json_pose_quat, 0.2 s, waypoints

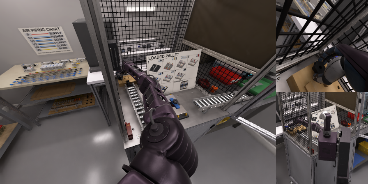R 565 -583 52, 13 -4 -99, 94 -31 14, 30, tips 13 17 104, 20 60 105, 6 60 105, -8 34 52, -18 33 47. Base. Head -60 43. Camera 92 -76 517, 36 -63 -68, -87 -50 0
{"arm": {"position": [0.565, -0.583, 0.052], "rotation": [0.055, 0.810, 0.583, 0.041], "gripper": 0.030, "thumb": [0.013, 0.017, 0.104], "index": [0.020, 0.060, 0.105], "middle": [0.006, 0.060, 0.105], "ring": [-0.008, 0.034, 0.052], "little": [-0.018, 0.033, 0.047]}, "base": [0.000, 0.000, 0.000], "head": [-1.050, 0.751]}

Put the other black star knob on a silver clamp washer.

{"arm": {"gripper": 0.015, "thumb": [0.013, 0.029, 0.102], "index": [0.019, 0.053, 0.104], "middle": [0.005, 0.054, 0.104], "ring": [-0.008, 0.034, 0.051], "little": [-0.018, 0.033, 0.046]}}
